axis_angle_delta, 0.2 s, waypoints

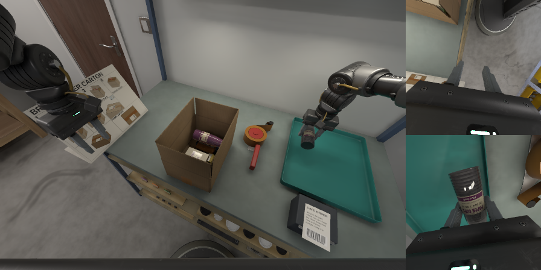R 588 -477 954, 0 0 -100, 44 90 0, 49. L 399 297 1147, -5 -9 -99, -91 42 1, 44. Base. Head 0 49. Camera 128 0 1491, 65 0 -76, 0 -100 0

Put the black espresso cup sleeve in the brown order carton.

right position: -0.3 1.8 1.5; rotation: 0.00 0.00 1.00 3.0; gripper: 4.0
left position: 0.0 0.0 0.0
base: 0.0 0.0 0.0
